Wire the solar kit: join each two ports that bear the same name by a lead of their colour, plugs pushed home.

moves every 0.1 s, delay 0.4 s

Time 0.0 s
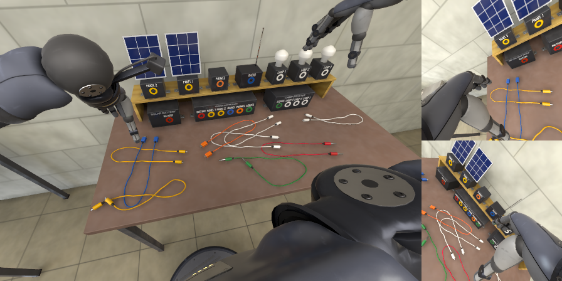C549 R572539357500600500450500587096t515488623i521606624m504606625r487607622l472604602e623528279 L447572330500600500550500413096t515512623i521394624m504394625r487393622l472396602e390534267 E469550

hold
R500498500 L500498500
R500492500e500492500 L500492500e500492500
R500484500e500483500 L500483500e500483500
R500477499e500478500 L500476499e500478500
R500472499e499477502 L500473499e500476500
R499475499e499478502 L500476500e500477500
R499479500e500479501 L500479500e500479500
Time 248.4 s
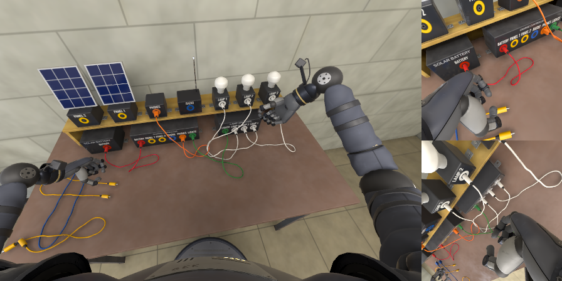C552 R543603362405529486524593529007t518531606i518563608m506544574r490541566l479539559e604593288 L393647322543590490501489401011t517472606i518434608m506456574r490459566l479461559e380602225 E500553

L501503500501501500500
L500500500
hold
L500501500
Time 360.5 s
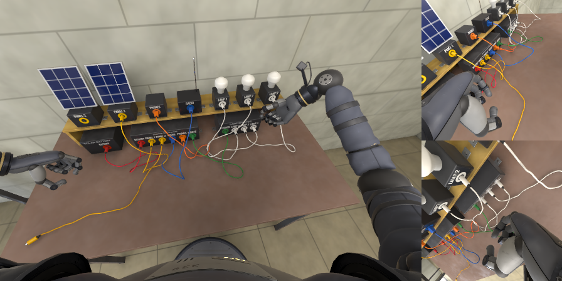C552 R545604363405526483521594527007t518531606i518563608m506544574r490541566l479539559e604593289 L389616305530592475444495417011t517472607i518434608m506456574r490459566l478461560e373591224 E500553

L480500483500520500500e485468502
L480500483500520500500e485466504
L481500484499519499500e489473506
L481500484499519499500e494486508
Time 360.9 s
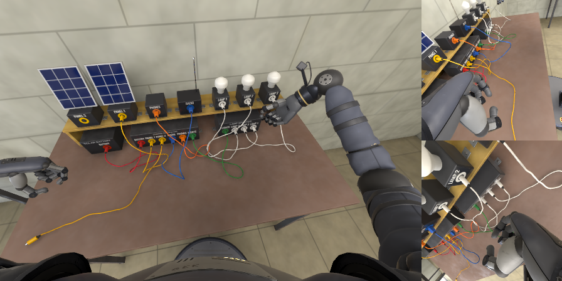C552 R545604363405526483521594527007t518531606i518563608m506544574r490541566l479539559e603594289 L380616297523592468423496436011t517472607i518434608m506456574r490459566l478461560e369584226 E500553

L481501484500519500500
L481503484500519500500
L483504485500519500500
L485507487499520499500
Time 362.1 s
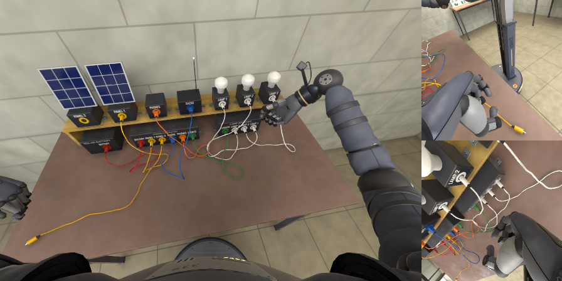C552 R545604363405526483521594527007t518531606i518563608m506544574r490541566l479539559e604593289 L358625279492591460402499518011t517472607i518434608m506456574r490459566l478461560e361565235 E500553

L495526494500519500500
L496527495499519499500
L496526495499518500500
L496525496500517500500
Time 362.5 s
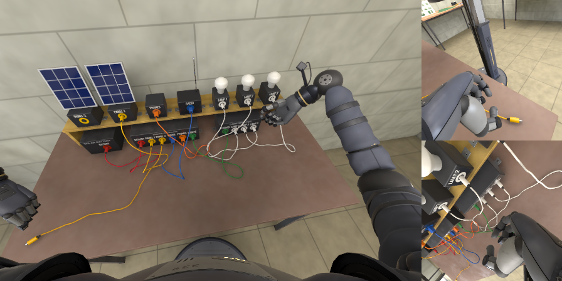C552 R545605363405526483521594527007t518531606i518563608m506544574r490541566l479539559e603594288 L354635277481591463411500545011t517472607i518434608m506456574r490459566l478461560e360562241 E500553

L497524497500514500500e503512503
L499522498500510500500
L499515499500506500500
L500507499500502500500
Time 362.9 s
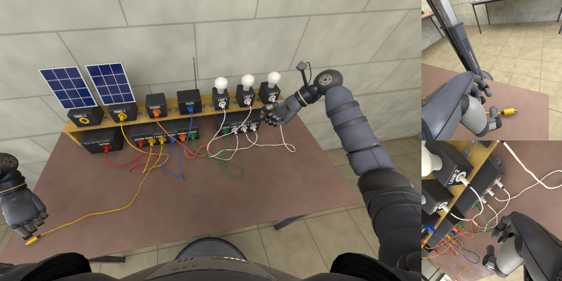C552 R545605363405526483521594527007t518531606i518563608m506544574r490541566l479539559e604594289 L352645275473591468424501565011t517472607i518434608m506456574r490459566l478461560e362570242 E500553

hold
hold
hold
L497505498
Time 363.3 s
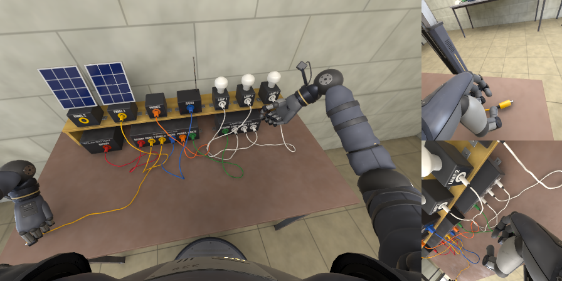C552 R545604363405526483521594527007t518531606i518563608m506544574r490541566l479539559e604593289 L351654275469591473436501577011t517472607i518434608m506456574r490459566l478461560e364575243 E500553

L494510496500500501500
L492514494
L492515494
L494513495
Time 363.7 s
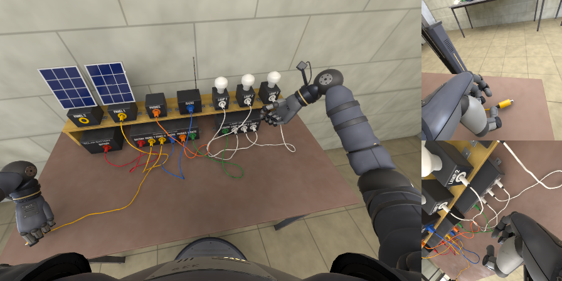C552 R545604363405526483521594527007t518531606i518563608m506544574r490541566l479539559e603593289 L351655274469591473436501577011t517472607i518434608m506456574r490459566l478461560e364575243 E500553

L497509497
L499506499
L499504500
hold
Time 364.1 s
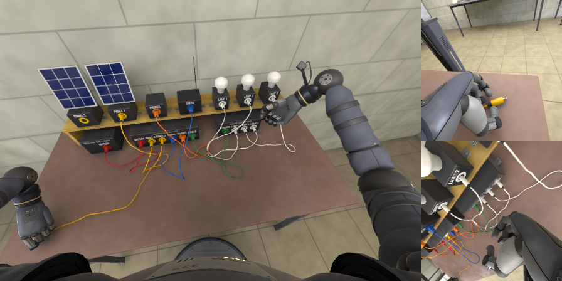C552 R545604363405526483521594527007t518531606i518563608m506544574r490541566l479539559e604593289 L348661272468591472436501577011t517472607i518434608m506456574r490459566l478461560e365578243 E500553

hold
Lt500496500i500505500
Lt500495500
Li501505500
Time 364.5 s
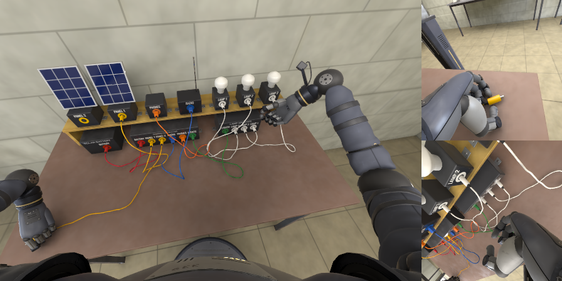C552 R545604363405526483521594527007t518531606i518563608m506544574r490541566l479539559e603593289 L347663272468591473436500577011t518472606i518434608m506456574r490459566l478461560e366580243 E500553

Li501505500
Li501505500
Lt500498500i500503500
Lt500498498i500504497
Lt501490494i502511493m500500497r500500498l501500498
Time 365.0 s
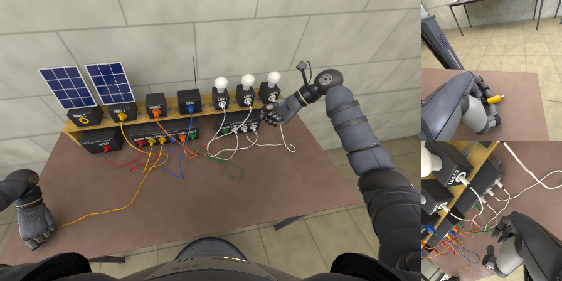C552 R545604363405526483521594527007t518531606i518563608m506544574r490541566l479539559e603593289 L347663272468591473436500577004t518467606i518439608m506456574r490459566l478461560e366580243 E500553

Lt502482489i504517488r500500497
Lt502486492i503514491m500500497l501500497
Lt501491496i501509495m500500497r500500497
Lt501494497i502507496m500500497r500500497l501500498
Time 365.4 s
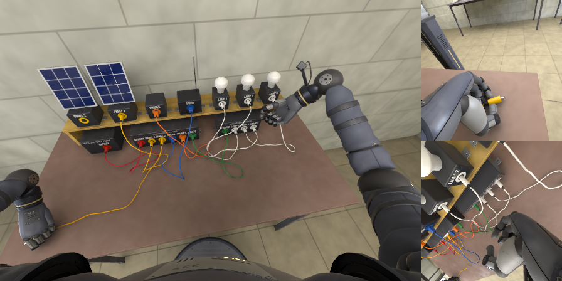C552 R545604363405526483521594527007t518531606i518563608m506544574r490541566l479539559e603593289 L347663272468591473436500577002t518466606i518442608m506456574r490459566l478461559e366580243 E500553

Lm500500497r500500497l500500498
Lm500500497r500500497l500500498
hold
L500498499500499501500m500500497r500499497l500499498
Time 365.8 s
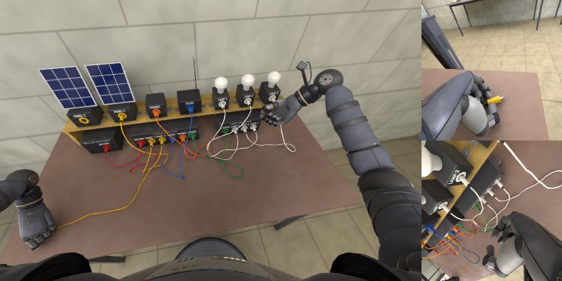C552 R545604363405526483521594527007t518531606i518563608m506544574r490541566l479539559e603593289 L347663272468591473436500577001t518465605i519443607m506456569r490460562l479461556e366580243 E500553

L501490500501497501500
L501482502501495500500
L501481506501489500500m500499498r499499499l500499498
L502484510501484501500
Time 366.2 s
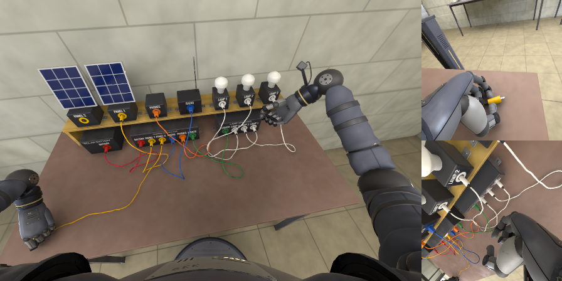C552 R545604363405526483521594527007t518531606i518563608m506544574r490541566l479539559e604593289 L347663272468591473436500577001t518465605i520443607m506456566r490460559l479460554e366580243 E500553

L503489513501482501500e500499507
L503492513500481501500r500499499e501500509
L502493514500481501500
L503494514501481501500
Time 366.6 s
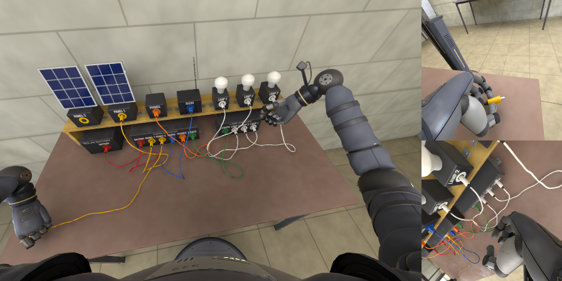C552 R545604363405526483521594527007t518531606i518563608m506544574r490541566l479539559e603593289 L348656273470591470427499568001t518465605i520443607m506456563r490458557l478459552e364576243 E500553

L503494514501481502500
L503494514501481502500
L503495514501482501500
L503495513500482502500
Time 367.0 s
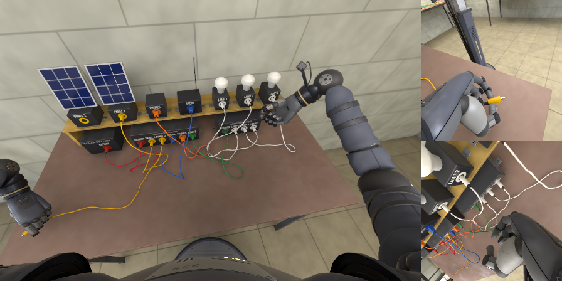C552 R545604363405526483521594527007t518531606i518563608m506544574r490541566l479539559e604594289 L349653279478590463411497545001t518465605i520443607m506455563r490458556l478459551e365578246 E500553

L503495514500481502500
L503495514500481502500
L503495514501481501500
L502495513500481502500
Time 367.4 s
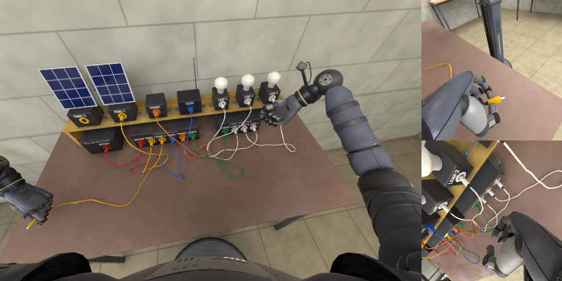C552 R545604363405526483521594527007t518531606i518563608m506544574r490541566l479539559e603594289 L351650285487590459402494519001t518465605i520443607m506455563r490457556l478459551e366580248 E500553

L502495513500481502500
L503495514500482502500
L503495514500482501500
L503495514500481501500
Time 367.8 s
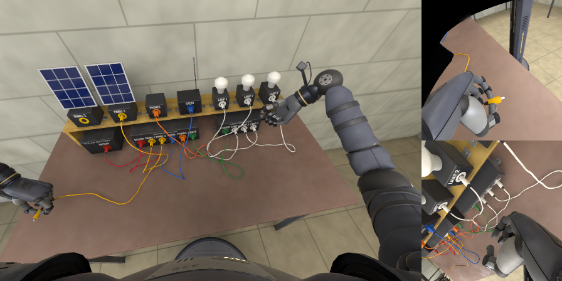C552 R545604363405526483521594527007t518531606i518563608m506544574r490541566l479539559e603594289 L352649290496590457401492494001t518465605i520443607m506455563r490457556l478459551e366580249 E500553

L502495513499481502500
L502495513499481502500
L503495513500481501500
L503495513500481501500
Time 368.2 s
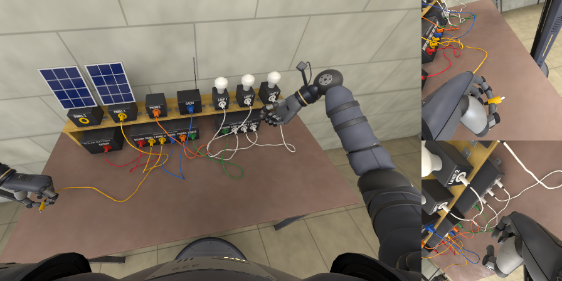C552 R545604363405526483521594527007t518531606i518563608m506544574r490541566l479539559e604594289 L354646296506590457406490466001t518465605i520443607m506455563r490457556l478459551e366581249 E500553

L503495514499481501500
L503495514499481501500
L503495513499481501500
L503495513499482501500
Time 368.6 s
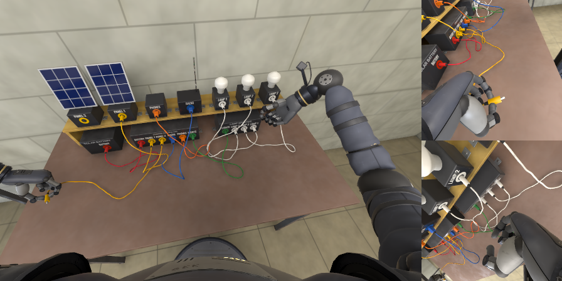C552 R545604363405526483521594527007t518531606i518563608m506544574r490541566l479539559e604594289 L355644302516590459420487441001t518465605i520443607m506455563r490457556l478459551e366580246 E500553

L503495513499482501500
L503495513499481501500
L503495513499481501500t502493496i500507496r500499500
L502494513499481501500
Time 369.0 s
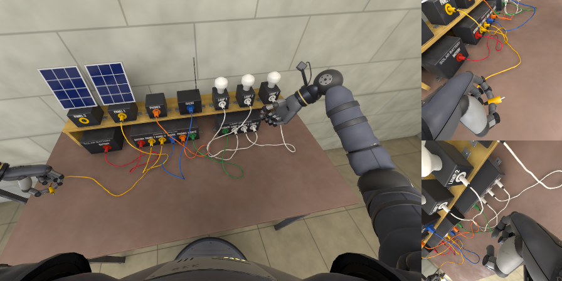C552 R545604363405526483521594527007t518531606i518563608m506544574r490541566l479539559e604594289 L357642308526589463440485421001t518465605i520443607m506455563r490457556l478459551e365579242 E500553

L502494513498481501500
L503495513498481500500
L504496513499481500500
L503495513499481500500
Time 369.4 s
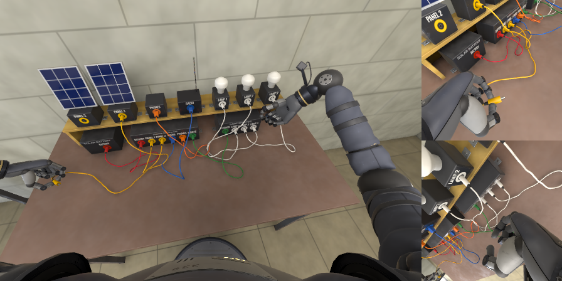C552 R545604363405526483521594527007t518531606i518563608m506544574r490541566l479539559e603594289 L359640315535589471467482407001t519465605i519443607m506455563r490457556l478459551e365577237 E500553

L503495513499481500500
L503495513499481500500e498492494
L504495512498481500500
L503494513498481500500
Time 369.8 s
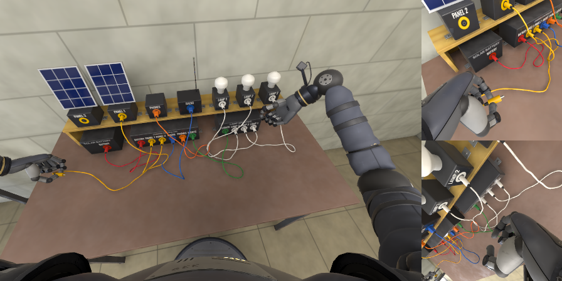C552 R545604363405526483521594527007t518531606i518563608m506544574r490541566l479539559e604594289 L361638321542589480495480402001t520465605i519443607m506455563r490457556l478459551e364576234 E500553

L503495513499481500500
L503495513499481499500
L504495513499481499500
L504495513498481499500
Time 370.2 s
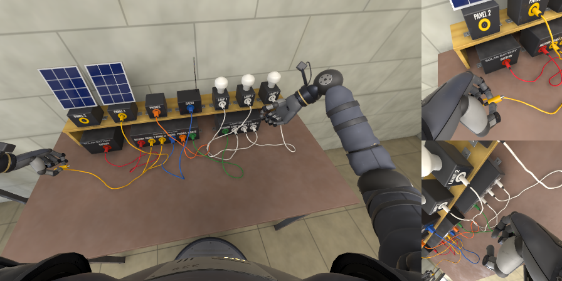C552 R545604363405526483521594527007t518531606i518563608m506544574r490541566l479539559e604594289 L362635326546588489519478404001t520465605i519443607m506455563r490457556l478459551e364573233 E500553

L504495513498481499500t499494497
L504495513499481499500
L503495513499481499500
L503494513499480499500e496482513
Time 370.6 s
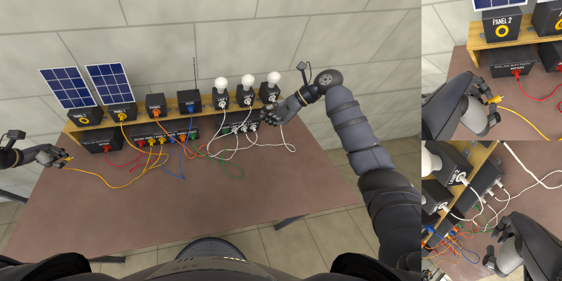C552 R545604363405526483521594527007t518531606i518563608m506544574r490541566l479539559e604593289 L363633332548588500545476414001t520465605i519443607m506455563r490457556l478459551e363570233 E500553

L503494513499480499500e495473517
L504495513499481498500e496462524
L505495513499481498500e500452532
L504494513499480499500
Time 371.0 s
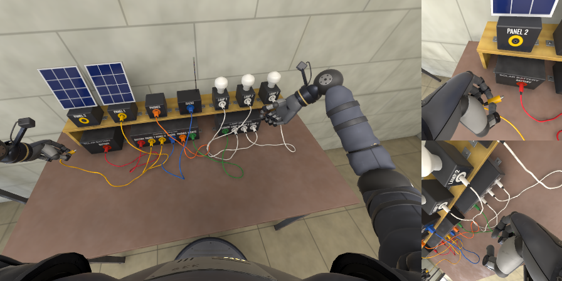C552 R545604363405526483521594527007t518531606i518563608m506544574r490541566l479539559e603593289 L365631338547587512566473430001t519465605i519443607m506455563r490457556l478459551e361565236 E500553

L503495513499480499500
L504495514500481498500e509470533
L504495514500481498500e509479529
L504495514500481498500e509486526
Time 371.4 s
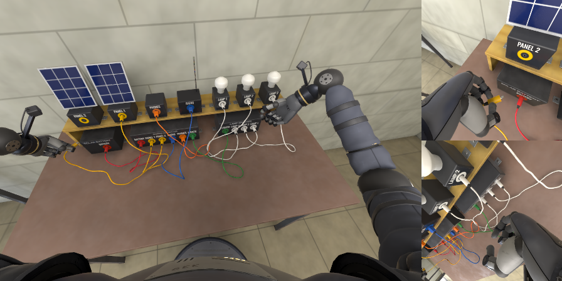C552 R545604363405526483521594527007t518531606i518563608m506544574r490541566l479539559e604594289 L367629345543587525584471455001t519465605i519443607m506455563r490457556l478459551e360544250 E500553

L504495514500481498500e510488526
L503495515500481498500
L502495516500482499500
L501496516500484499500
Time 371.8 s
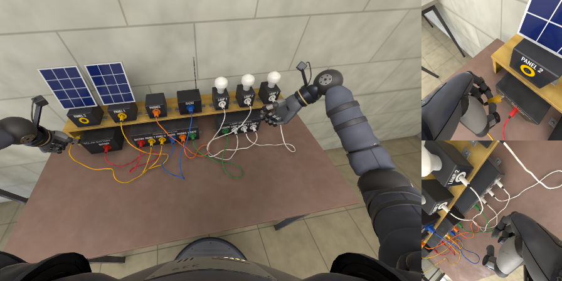C552 R545604363405526483521594527007t518531606i518563608m506544574r490541566l479539559e603594289 L368627351538586534592469477001t519465605i519443607m506455563r490457556l478459551e363536260 E500553

L500498516500488499500
L499499515500492499500
L499499509
L499500503500499500500
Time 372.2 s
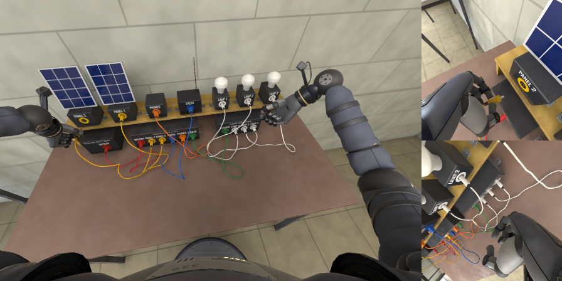C552 R545604363405526483521594527007t518531606i518563608m506544574r490541566l479539559e603593289 L369625358528585545594466506001t519465605i519443607m506455563r490457556l478459551e369530274 E500553

L500500500
hold
L500499500
hold
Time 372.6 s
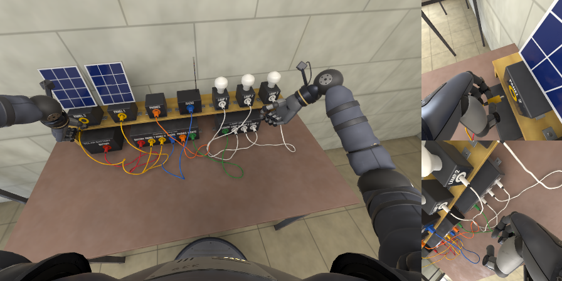C552 R545604363405526483521594527007t518531606i518563608m506544574r490541566l479539559e603593288 L369624363524585547592465516001t519465605i519443607m506455563r490457556l478459551e372530279 E500553

L499499503499500500500
L498499506498501499500
L498499507497502499500
L499499507
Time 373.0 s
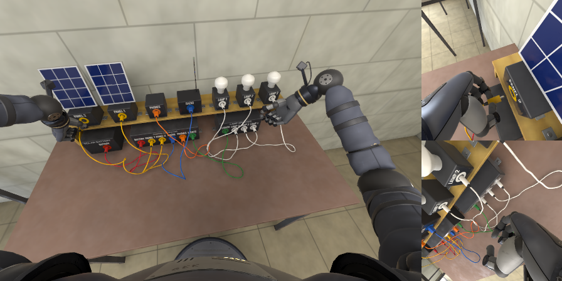C552 R545604363405526483521594527007t518531606i518563608m506544574r490541566l479539559e603593289 L369624364524585547592465516001t519465605i519443607m506455563r490457556l478459551e372530279 E500553

L499499506
L499499506
L499499507
L500499508
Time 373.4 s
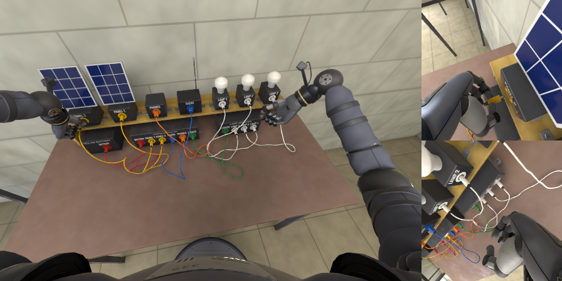C552 R545604363405526483521594527007t518531606i518563608m506544574r490541566l479539559e603593289 L368624366525586544592465515001t519465605i519443607m506455563r490457556l478459551e374530282 E500553

L501499509
L501499510t501492496i502510494e508497511
L501499510t501490495i503512492e509495511
L501498509t501488494i503514491e508496510
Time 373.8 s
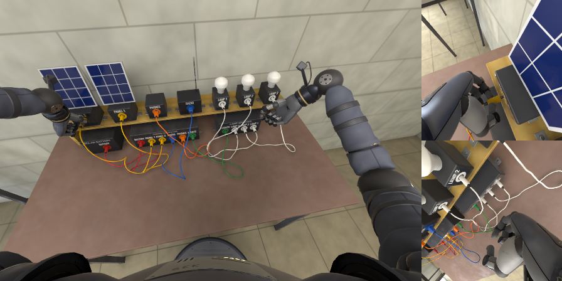C552 R545604363405526483521594527007t518531606i518563608m506544574r490541566l479539559e603593289 L368624369525586544592465515001t518465605i519443607m506455563r490457556l478459551e375530285 E500553

L502497510t502486493i503516490
L502497512t503484491i504518488
R500501502 L502497512t503483491
L502497512t504483490
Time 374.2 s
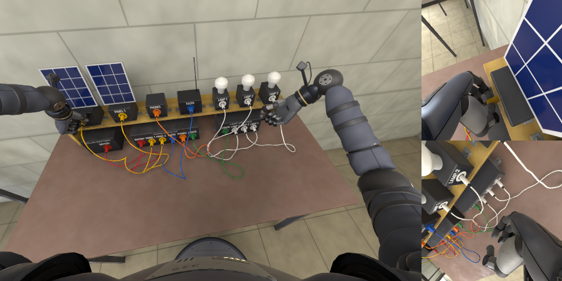C552 R545604363405526484521594528007t518531606i518563608m506544574r490541566l479539559e603594289 L368624371525586544592465516001t517465605i518443607m506455563r490457556l478459551e378529289 E500553

R501502503
hold
L502497510
L501498505500501500500
L501499498500500500500
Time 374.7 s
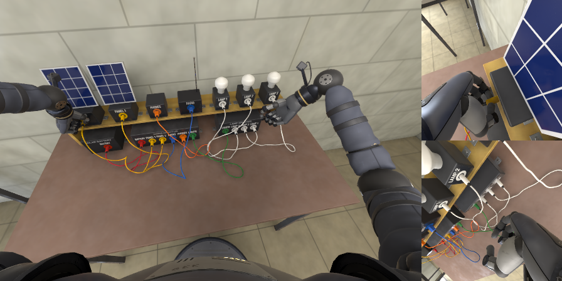C552 R545604363405526484521594528007t518531606i518563608m506544574r490541566l479539559e604594290 L368624372525586544592465516000t516464604i518442607m506455563r490457556l478459551e379529290 E500553

R500502502 L500499497
R500501501
L502498506
R499499500 L501497511t501487492i503515491
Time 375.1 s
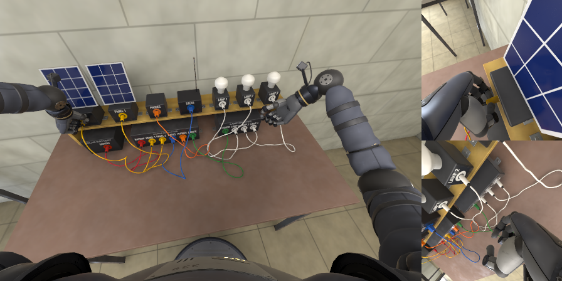C552 R545604363405526484521594528007t518531606i518563608m506544574r490541566l479539559e604594289 L368624372525586544592465516000t516464604i518442607m506455563r490457556l478459551e379529289 E500553

L500498507t501496498i501506498
L500499501t501501500i500499500
R501502502 Lt501503501i500498500
Lt501504501i500497499
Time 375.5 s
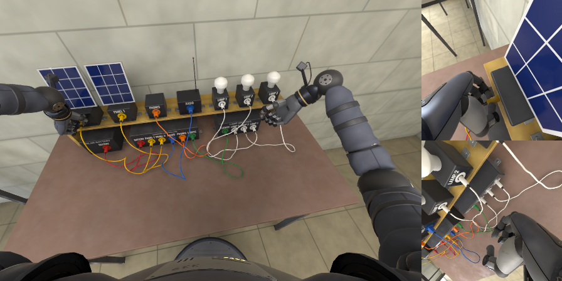C552 R545604363405526483521594528007t518531606i518563608m506544574r490541566l479539559e603594289 L368624371525587543592465517000t517464604i518442607m506455563r490457556l478459551e378529289 E500553

hold
Lt501501499
Lt500500499
Li500499500m500501505r500502503l500500503
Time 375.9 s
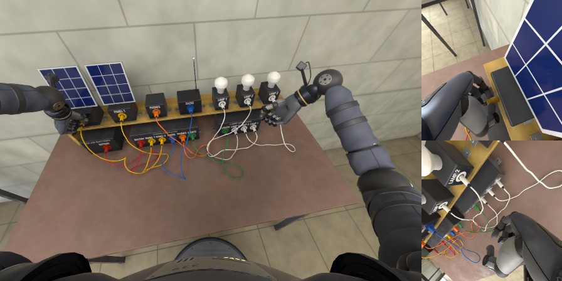C552 R545605363405526483521594527007t518531606i518563608m506544574r490541566l479539559e604594288 L367624371525586544592465516003t517466605i518440608m506455563r490457556l478459551e378529287 E500553

L500500499t500500501i500499501m500501506r500501503l500501503
L500500498m500500506r500502506l501502506
Lm500500506r500500504l500501504
Lt499500501m500500505r500500504l500500503
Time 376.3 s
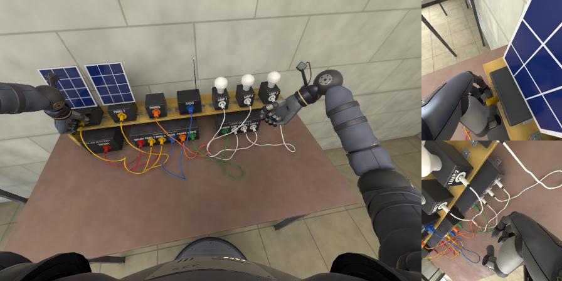C552 R545605363405526483521594527007t518531606i518563608m506544574r490541566l479539559e603594289 L367624371525586544592465516006t518468605i518439607m506455563r490457556l478459551e378529288 E500553

L499500500m500500504r500500502l500500502
Lr500500502
R503500496 L499495498
R509501489500501500500 L498486496500500499500r500501501l501500501
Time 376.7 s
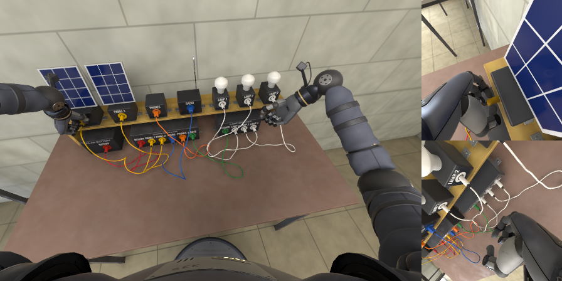C552 R545605363405526483521594527007t518531606i518563608m506544574r490541566l479539559e603594289 L367624371525586544592465516006t518468606i518438608m506456571r490459562l478460557e378528287 E500553

R518502479500502500500 L500479488501503496500r500501501
R527503469500503501500 L506476477502506492500r500501501
R532504462500503501500 L512481469503509489500
R534504460500503500500 L518490466503511487500
